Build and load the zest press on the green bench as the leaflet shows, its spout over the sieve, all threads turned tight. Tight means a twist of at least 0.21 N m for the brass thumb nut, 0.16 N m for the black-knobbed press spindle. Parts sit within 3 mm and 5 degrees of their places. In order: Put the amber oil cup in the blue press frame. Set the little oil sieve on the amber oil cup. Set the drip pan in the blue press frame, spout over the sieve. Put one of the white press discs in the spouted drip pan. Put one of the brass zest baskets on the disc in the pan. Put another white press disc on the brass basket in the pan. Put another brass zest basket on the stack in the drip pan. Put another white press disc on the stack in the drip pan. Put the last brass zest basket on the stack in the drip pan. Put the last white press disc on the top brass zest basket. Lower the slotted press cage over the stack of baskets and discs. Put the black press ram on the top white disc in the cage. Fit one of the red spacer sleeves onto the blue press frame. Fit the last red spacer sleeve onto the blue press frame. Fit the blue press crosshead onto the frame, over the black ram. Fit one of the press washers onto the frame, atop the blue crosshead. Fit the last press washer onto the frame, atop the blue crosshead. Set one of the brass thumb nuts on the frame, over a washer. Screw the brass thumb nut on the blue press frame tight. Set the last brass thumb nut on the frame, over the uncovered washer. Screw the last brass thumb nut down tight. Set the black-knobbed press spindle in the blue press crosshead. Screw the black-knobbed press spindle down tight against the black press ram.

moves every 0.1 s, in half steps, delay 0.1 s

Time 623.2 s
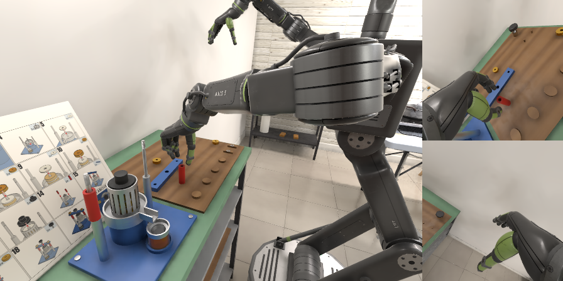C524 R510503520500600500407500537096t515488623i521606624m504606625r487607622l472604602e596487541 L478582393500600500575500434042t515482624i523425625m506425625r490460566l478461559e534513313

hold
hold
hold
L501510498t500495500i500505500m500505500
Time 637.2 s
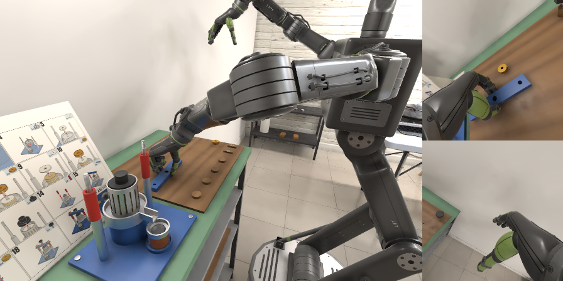C524 R509503520500600500407501537096t515488623i521606624m504606625r487607622l472604602e596487541 L463600402500600500596499470026t515475624i524434626m506434625r490458557l478459551e518519333

L490408482e513458482
L482402468
L471410455500502500500
L462420443500504500500
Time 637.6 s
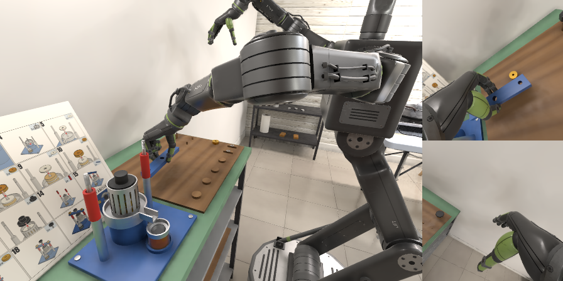C524 R510503520500600500407501537096t515488623i521606624m504606625r487607622l472604602e596487541 L460582397500600500595500470026t515475624i524434626m506434625r490458556l478458551e523510326

L458428438
L461430433500502500500
L467430430500504500500e520484477
L478430427e520486477
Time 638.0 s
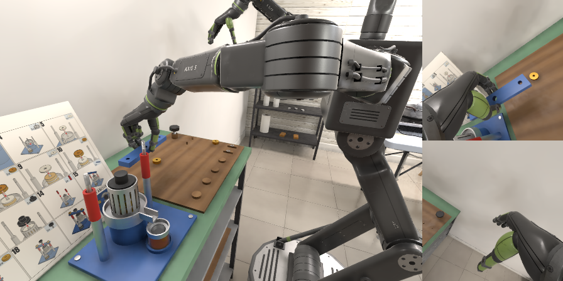C524 R509503520501600500407501536096t515488623i521606624m504606625r487607622l472604602e596487541 L451568383500600500595500468026t515475624i524434626m506434625r490458556l478458551e528507320

L486430425500502500500e524490475
L497434422498502499500
L503432420500504500500
L510434420500504500500
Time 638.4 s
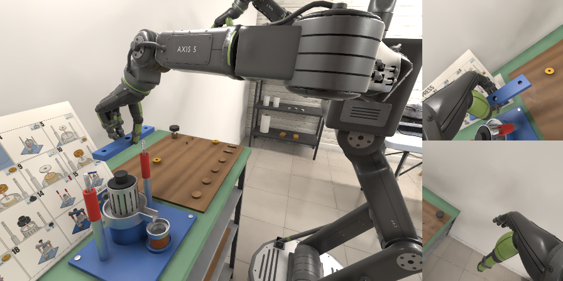C524 R509503520500600500407501537096t515488623i521606624m504606625r487607622l472604602e596487541 L448554366501600500594499466026t515475624i524434626m506434625r490458556l478458551e535506313

L515434420
L516440426498502499500
L515448435
L511468453500502500500
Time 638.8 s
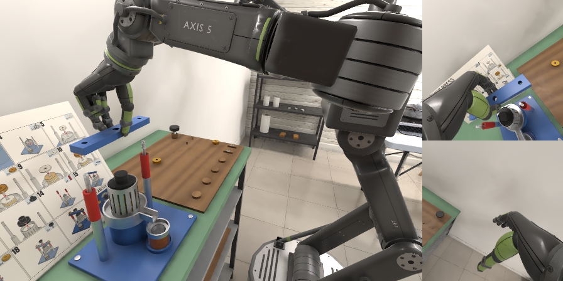C524 R509503520500600500407501537096t515488623i521606624m504606625r487607622l472604602e596487541 L450543350501600500593499464026t515475624i524434626m506434625r490458556l478458551e540507309

L506494474
L505506491
hold
L503494502
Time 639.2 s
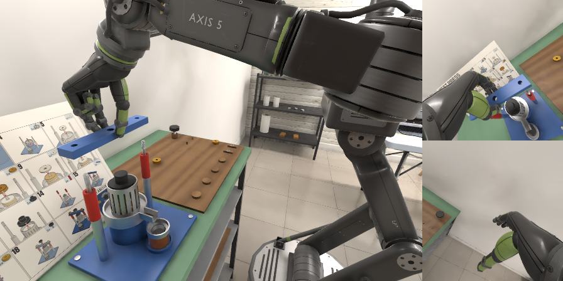C524 R509503520500600500407501537096t515488623i521606624m504606625r487607622l472604602e596487541 L451542343501600500593499463026t515475624i524434626m506434625r490458556l478458551e542508307

hold
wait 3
L505494503
L507492504t504465486i497519493r500499500
hold
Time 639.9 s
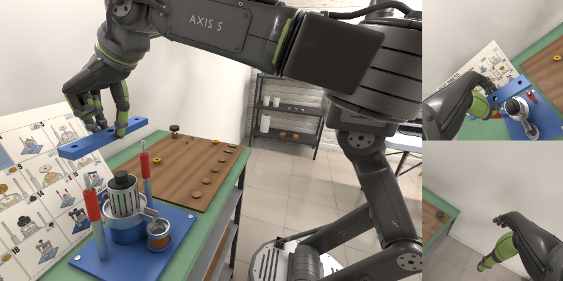C524 R509503520500600500407501537096t515488623i521606624m504606625r487607622l472604602e596487541 L452542343501600500593499464026t515475624i524434626m506434625r490458556l478458551e542509307

hold
hold
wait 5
L506506501
L510518499499502502500
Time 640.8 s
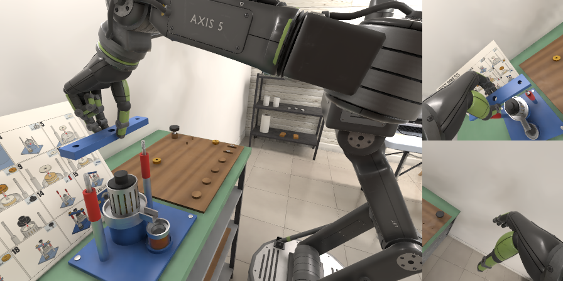C524 R509503520500600500407501537096t515488623i521606624m504606625r487607622l472604602e596487541 L452542343501600500593499464026t515475624i523434626m506434625r490457556l478458551e543509307

L514526496
L513524498
L510518499
L506512501
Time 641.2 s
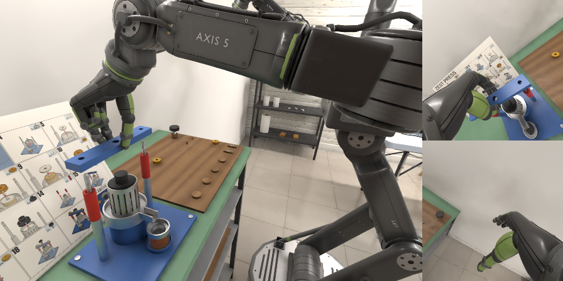C524 R509503520500600500407501537096t515488623i521606624m504606625r487607622l472604602e596487541 L453548343501600499593499463026t515475624i523434626m506434625r490457556l478458551e545511305

L504508500
L503506502
hold
hold
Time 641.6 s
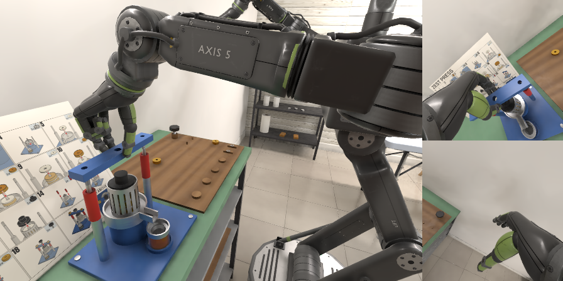C524 R509503520500600500407501537096t515488623i521606624m504606625r487607622l472604602e596487541 L454552343501600499593499463026t515475624i523434626m506434625r490457556l478458551e545512305

hold
L504504500
L504514500
L504520500
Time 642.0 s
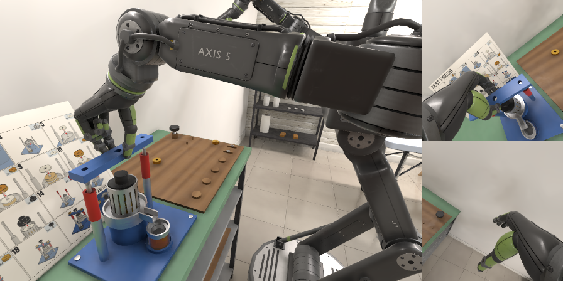C524 R509503520500600500407501537096t515488623i521606624m504606625r487607622l472604602e596487541 L454553343500600500593499463026t515475624i523434626m506434625r490457556l478458551e545512305

L502518501
L503516502
L503510502
hold
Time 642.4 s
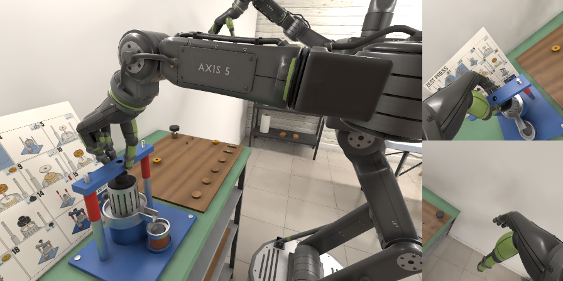C524 R509503520501600500407501537096t515488623i521606624m504606625r487607622l472604602e596487541 L454559342501600499593499463026t515475624i523434626m506434625r490457556l478458551e546513304

hold
L503498502t502473491i499515495m500512495
Lt500491498i500505499m500504499
Lt500501500i500499500m500499500
